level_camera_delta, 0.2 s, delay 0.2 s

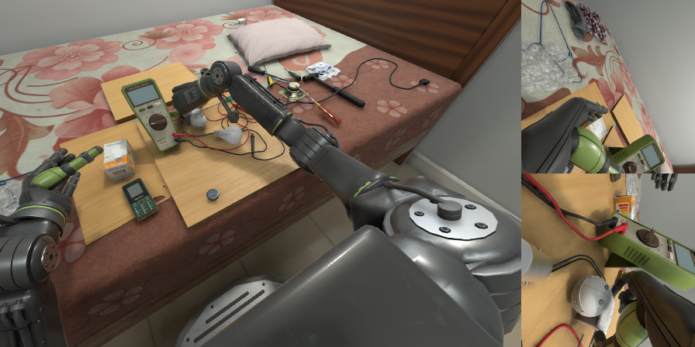R -238 413 592, -34 68 65, -86 5 -51, 39, tips 14 10 116, 15 83 115, 6 45 63, -10 43 56, -22 42 50. L -364 306 292, 26 0 96, 91 -34 -25, 96, tips 15 12 123, 21 -106 124, 4 -106 125, -13 -107 122, -28 -104 102. Camera 979, 0 79 62, 100 0 0

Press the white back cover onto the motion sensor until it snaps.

R499497501500500500499t501501499i500501501m500500502r500499501l500499501
